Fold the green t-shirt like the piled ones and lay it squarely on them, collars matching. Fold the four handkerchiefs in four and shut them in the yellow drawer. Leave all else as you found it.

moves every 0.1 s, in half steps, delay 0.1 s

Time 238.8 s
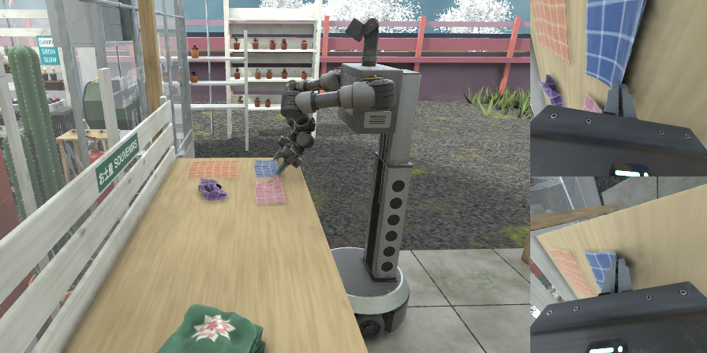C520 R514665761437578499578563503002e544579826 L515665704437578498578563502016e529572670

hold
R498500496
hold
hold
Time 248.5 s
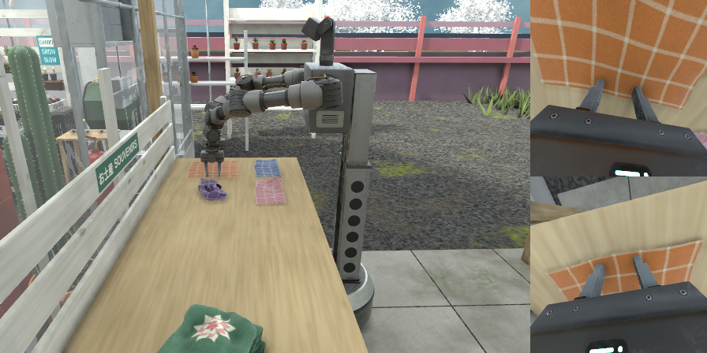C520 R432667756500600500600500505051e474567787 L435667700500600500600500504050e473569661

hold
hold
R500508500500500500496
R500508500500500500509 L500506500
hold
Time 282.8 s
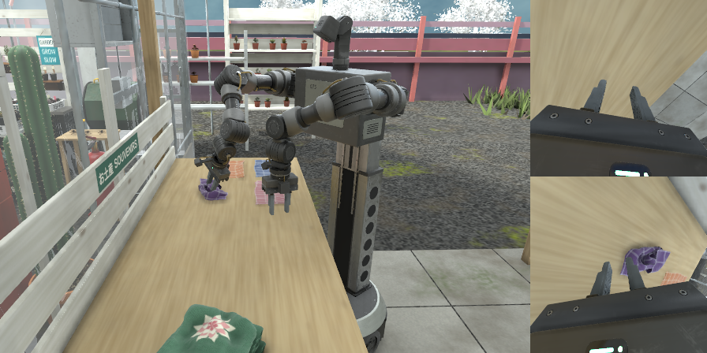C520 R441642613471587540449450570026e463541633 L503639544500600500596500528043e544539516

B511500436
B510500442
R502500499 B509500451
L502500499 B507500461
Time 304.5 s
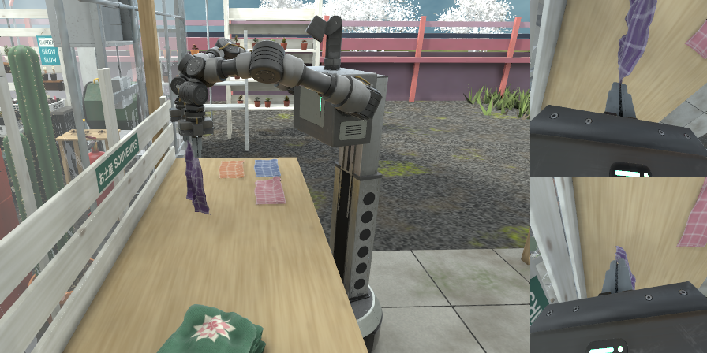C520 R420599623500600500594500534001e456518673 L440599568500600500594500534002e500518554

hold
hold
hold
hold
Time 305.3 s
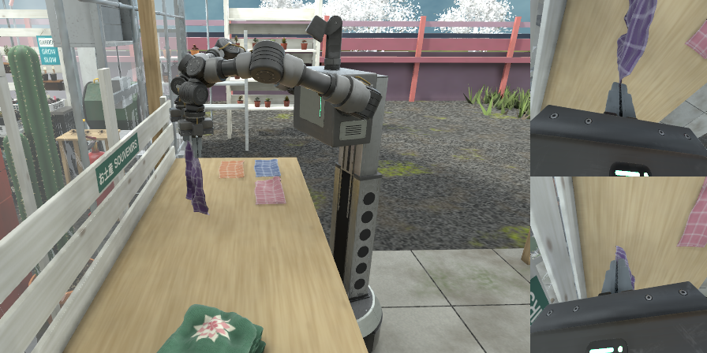C520 R420599623500600500594500534001e456518673 L440599568500600500594500534002e500518554

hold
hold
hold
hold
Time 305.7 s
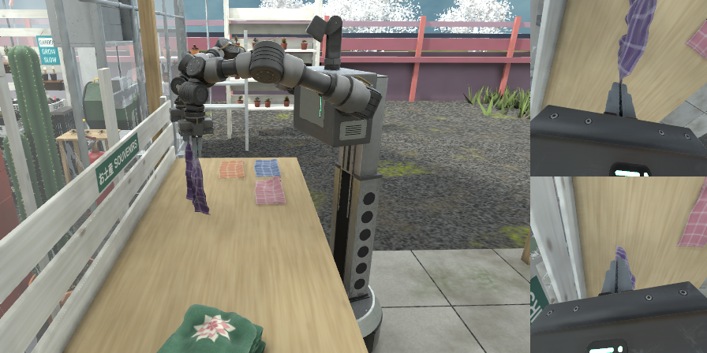C520 R420599623500600500594500534001e456518673 L440599568500600500594500534002e500518554

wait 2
R502500499 L500502500
R503510501 L504510500
R506522504 L509522500
R517532510 L520534500498500501500
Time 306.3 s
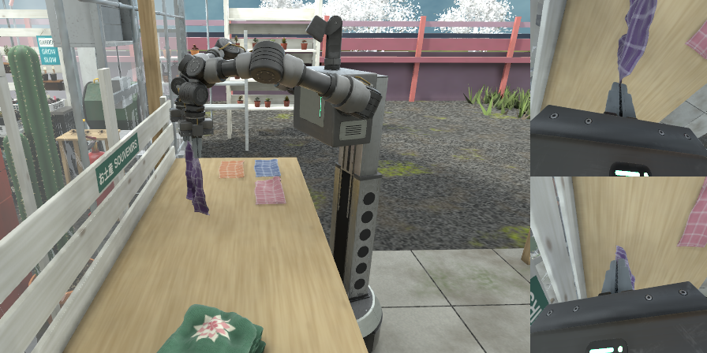C520 R420601623500600500594500534001e455519674 L440600568500600500594500534002e500519552

R528536514499500503500 L528540505499500503500
R536536517497500503500 L540536511500500504500
R544532515497500503500 L547532516500500504500
R547532516497500503500 L547532516500500504500
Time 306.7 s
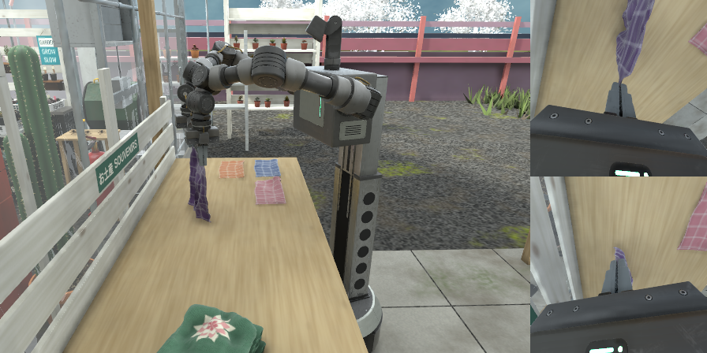C520 R426608626498600499594502534001e452522682 L447608570498600499594502534002e503522544

R544534515498500505500e490508531 L544534515500500504500
R542536516 L541536514497500503500
R541538514499500503500 L541538514497500503500
R541540514497500503500 L541540514499500503500
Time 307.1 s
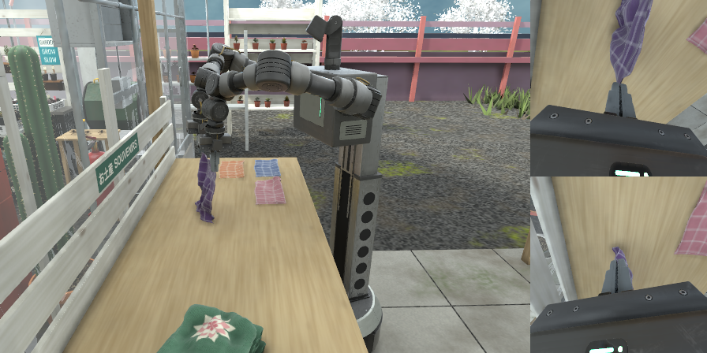C520 R435615629495600498594505534001e450525687 L456615573495600498594506534002e504525538

R540540515498500505500 L540538515500500504500
R540540515 L540540515500500504500
R539540513500500504500 L539540513500500504500
R538540511498500505500 L539540513498500505500
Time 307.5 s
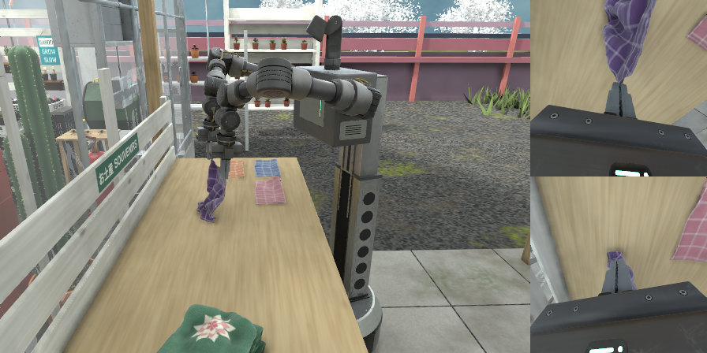C520 R443623632492600497594509534001e448530690 L464624576492600497594509534002e505530534

R539540513498500505500 L539540513498500505500
R537540514496500506500 L537540514496500506500
R537542514497500508500e497524493 L536542512497500508500
R537542514497500508500e499522487 L536542512497500508500
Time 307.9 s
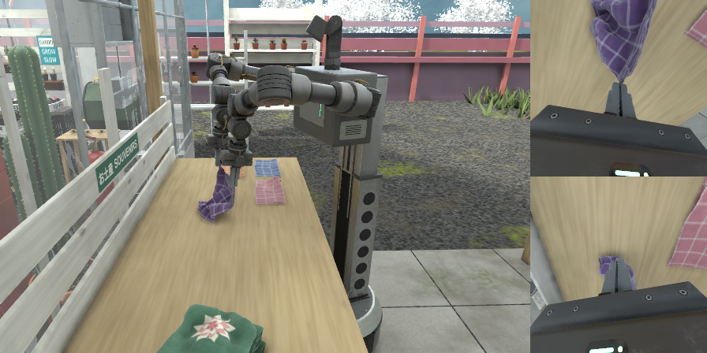C520 R451632635487599495593514534001e447535690 L472632579487599495593514533002e504535534

R536540512497500508500 L538542511497500508500
R536540512497500508500 L536542512497500508500
R537542514498500510500 L537542514498500510500e487528515
R537542514498500510500 L537540514496500511500
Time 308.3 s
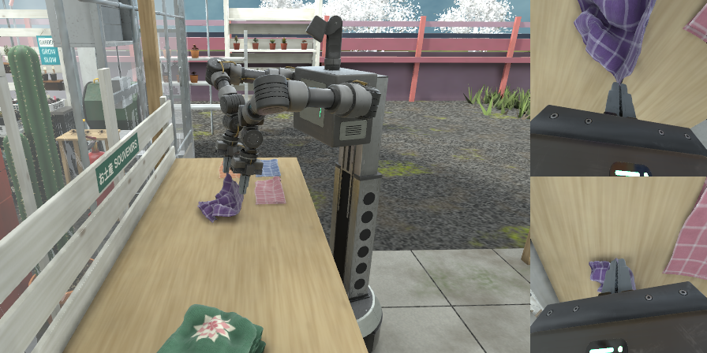C520 R459641638482598493592520533001e446541687 L479641581481598493592520533002e501542536

R536540512496500511500 L536540512496500511500
R537542514496500511500 L538542511496500511500
R537540514497500512500 L538540511496500511500
R537540514497500512500 L539540513496500511500
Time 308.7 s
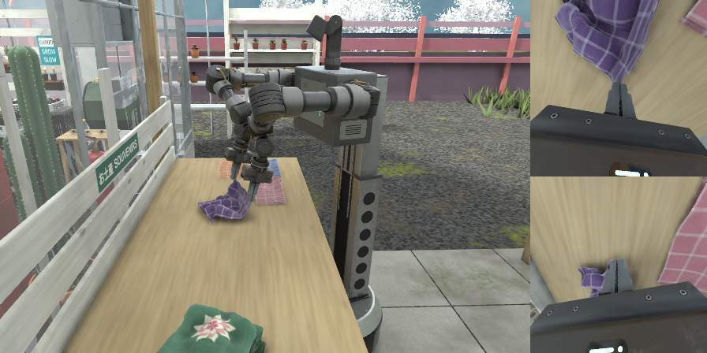C520 R466649641474596490590528533001e447550680 L487649584474596491590528533002e498550541

R537538514497500512500 L537538514495500513500
R539538513495500513500e523544433 L537538514495500513500
R538538511496500515500e536538409 L537538514495500513500
R537538514496500515500e549532395 L539538513495498513500e474540604
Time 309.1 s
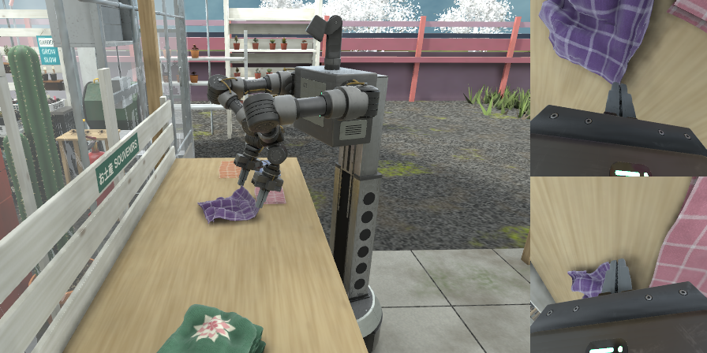C520 R474657643465593487587537532001e452559666 L494658587466593488588537531002e493560553

R536536512497500512500e557538398 L538536511493500514500e473532626
R532530512497500512500 L530530508494500511500e486532616
R522520510496500511500 L521520508496500511500
R511510504 L511510506
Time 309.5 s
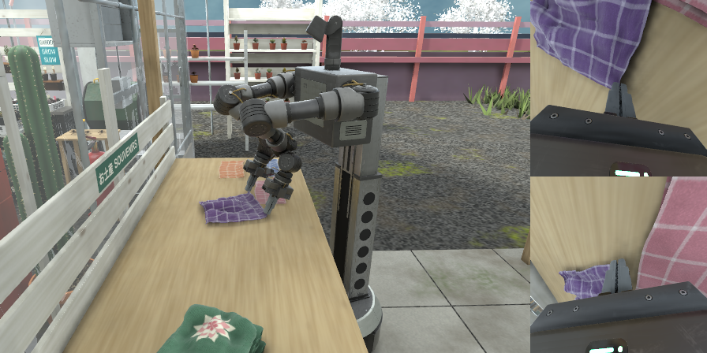C520 R481664646457589484584545531001e463567648 L501664589457589485584545530002e490566575

R504504498
hold
hold
hold
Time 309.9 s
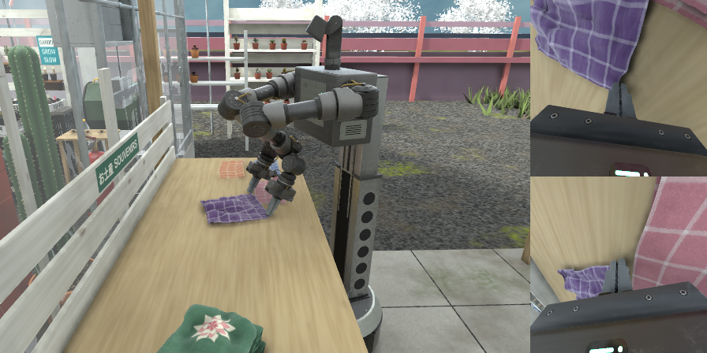C520 R482665646456588484583547530001e465568647 L502665590456588484583547530002e490568578

R499498503500500500514 L500498500500498500514
R497498503 L498498501
hold
R500498500 L500498500
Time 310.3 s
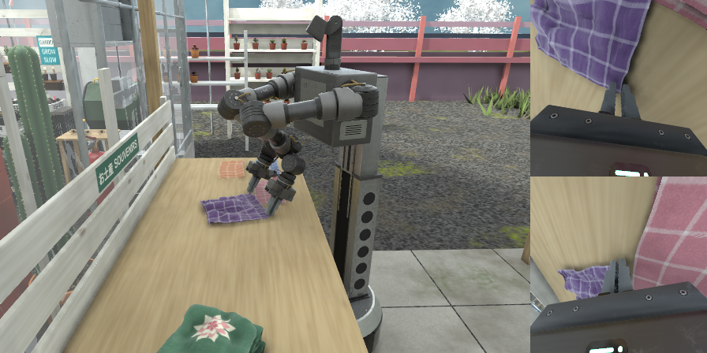C520 R481665646456588484583547530015e464567647 L502665590456588484583547530016e490567578

R505492502501502497500 L505494502501500497500
R510486502503502492500 L510488502503500492500
R511480504505500487500 L510478502505500487500
R506474504506500484500 L505472502506500484500
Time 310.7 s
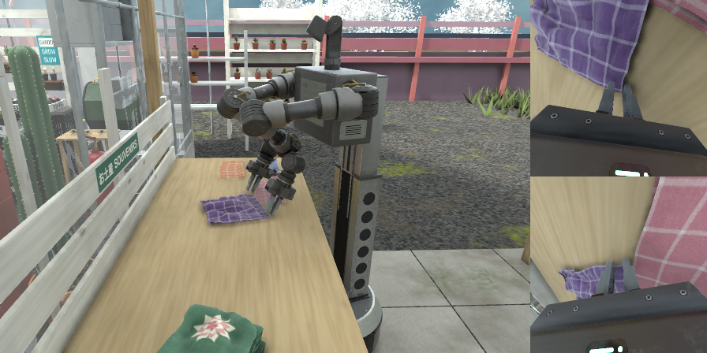C520 R483663647459590486585543530015e461564650 L503663590459590485585543531016e490564573

R500470500506500484500 L501468502506500484500
R492468497504500485500 L493468499506500484500
R475466489505500482500 L475466494507500482500
R459464481507500477500 L455466487507500477500
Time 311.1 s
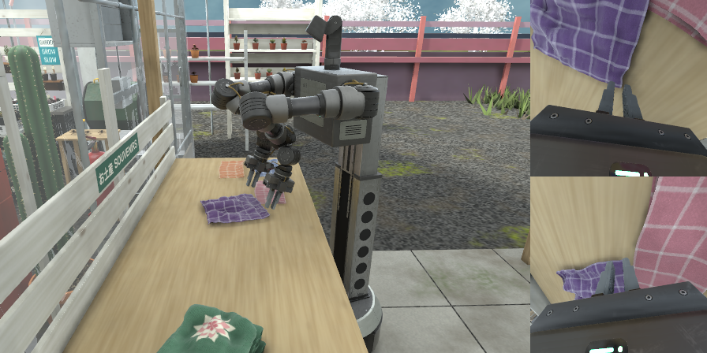C520 R482657647469595489589533532015e453554664 L503657590470595489589532533016e492554557

R443472471505498478500 L438472484508500479500
R439482466503498481500 L431482483508500483500
R438490464502500484500 L429490479505502487500
R438492464501500488500e492486536 L429492479504502489500
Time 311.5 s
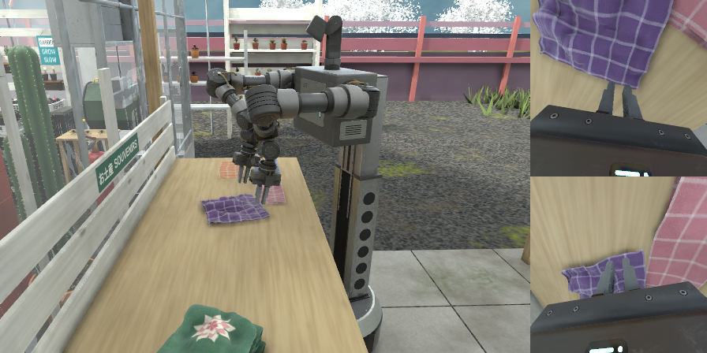C520 R470652641483598493593518533015e447548682 L490652587483598493592518534016e498548541

R438494464500498489500e496490521 L429494479505500491500e510488483
R440494463500498489500e500492504 L429494479505500491500
R440496463501500488500e501498497 L427496480504500489500
R442502463502500490500e502506486 L430502481502500490500
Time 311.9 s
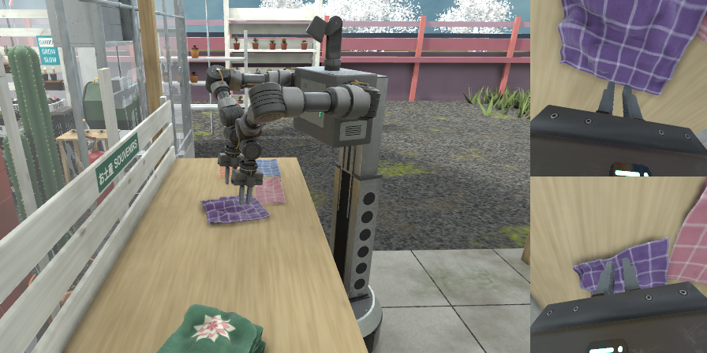C520 R458650633492599494593510534015e446546684 L475650582491599497593510534016e499546539

R443506462501500493500 L430506481503500492500
R445512461499500494500 L429512484502500495500
R451524463499500494500 L434524484502500495500
R449528464500500496500 L434530486502500495500
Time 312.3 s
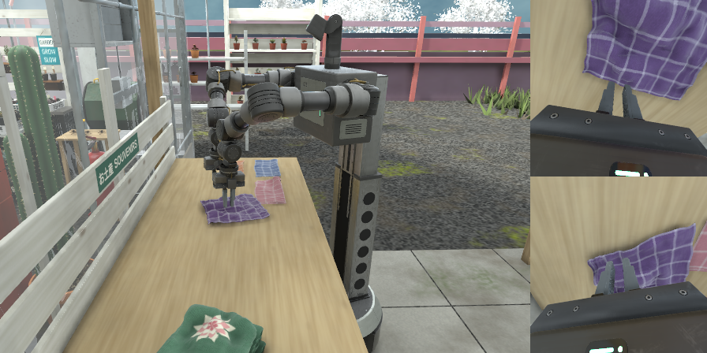C520 R446652625498600495594504534015e447550679 L461653578497600499594504534016e497549544

R456542471500500496500 L443540486
R465552476500500496500 L456552489501500497500
R478550486 L473548494
R490540493 L487540499
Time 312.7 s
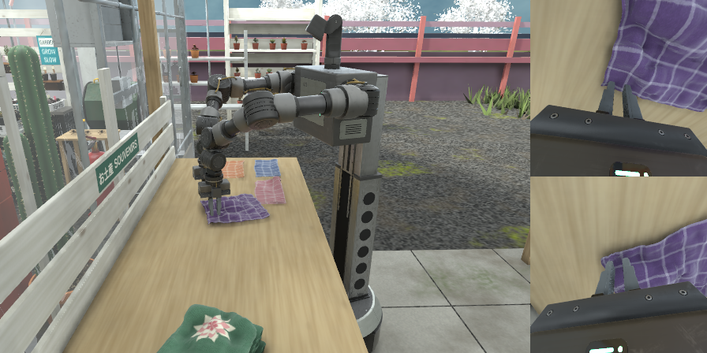C520 R438661619502600495594500534015e450559672 L450662576500600500594500534016e494557551

R497522499 L496522500
L500508500
L500500500500500500500
hold
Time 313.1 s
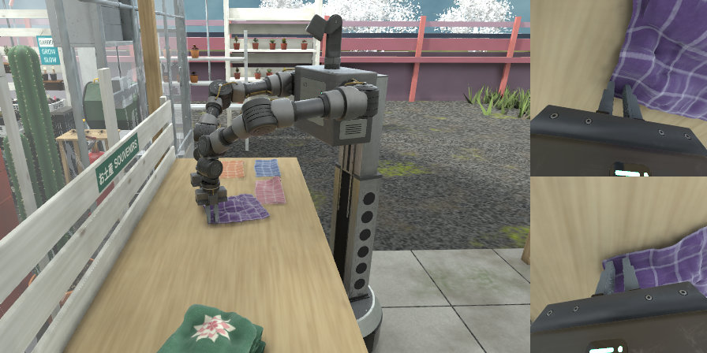C520 R437666619501600495594500534015e450561671 L449666576500600500594500534016e494560552

hold
R500502500 L502502499
R500506500 L502504499
R500508500 L500508500
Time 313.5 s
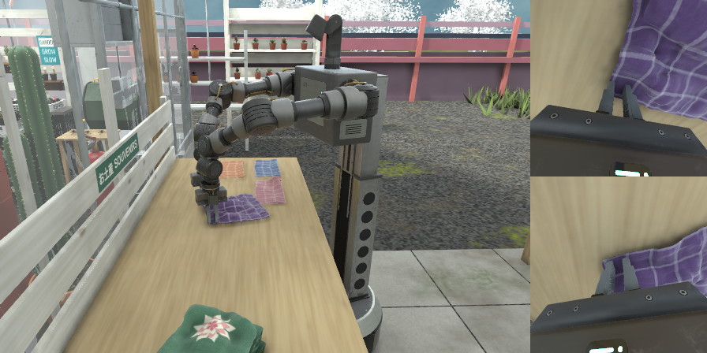C520 R437666619501600495594500534015e450561671 L449666576500600500594500534016e494560552

R500510500 L500508500
R500508500 L501508502
R500506500 L500506500
hold
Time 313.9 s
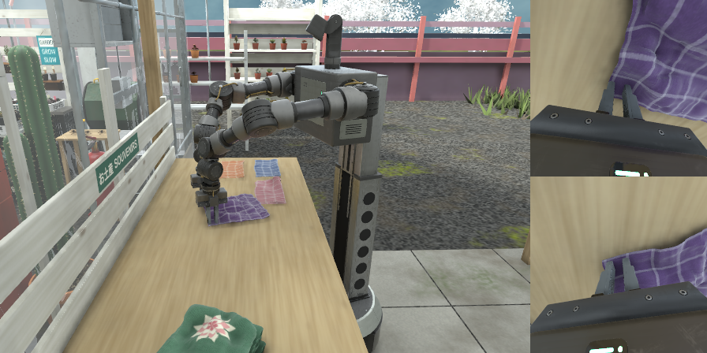C520 R437667618501600495594501534015e451562670 L449667576500600500594500534016e494561553

hold
R499504503
R495504504 L499504498
R492504506 L498504496
R487504510 L496504495
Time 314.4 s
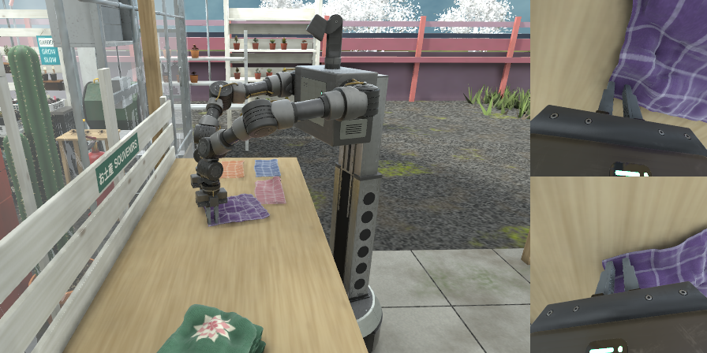C520 R437667619501600495594500534016e451562671 L449667576500600500594500534016e494561553

R483504512 L495504494
R482504513 L497504493
R483504512 L497504493
R484504514 L497504493
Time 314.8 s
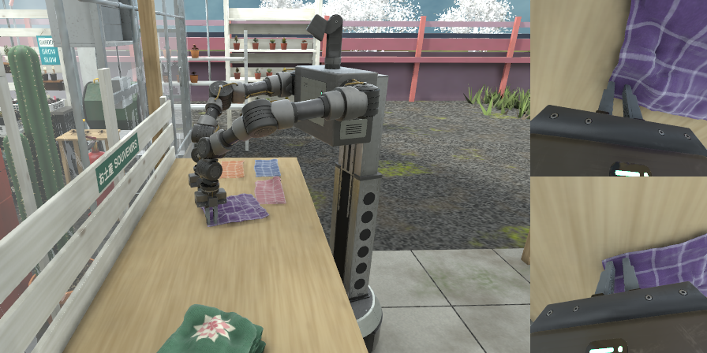C520 R434667621502600495594500534015e450562672 L448667575500600500594500534016e494562553

R484504514 L497504493
R482504513 L495504494
R483504512 L495504494
R485504511 L498504495
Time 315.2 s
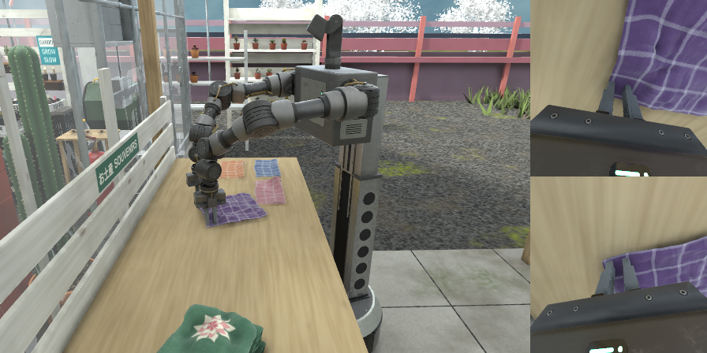C520 R431667623501600495594500534016e450562674 L447667574500600500594500534016e494562553

R489506509 L498504495
R492504506
hold
R495504502 L499502498
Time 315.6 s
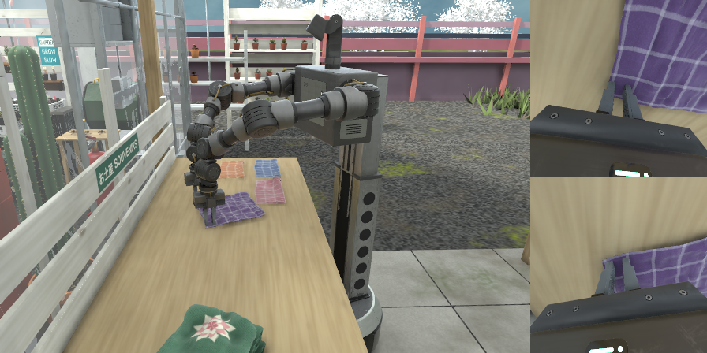C520 R429667624501600495594500534015e449562674 L447667573500600500594500534016e494562553

R496504502
hold
hold
R501496502503500501500 L502494499
R501484502505500502508 L504482500500500500508e502490486
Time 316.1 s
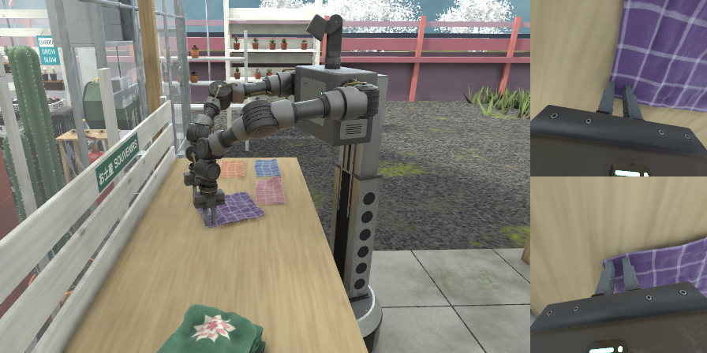C520 R429667624501600495594500534015e449562674 L447667573500600500594500534016e494561553

R510472502507500501500 L511468504e504480479
R520464506507500501516 L518462507500500500516e506476475
R531466510 L531466510e508470474
R537474514503500501508 L540476515500500500508e508476474
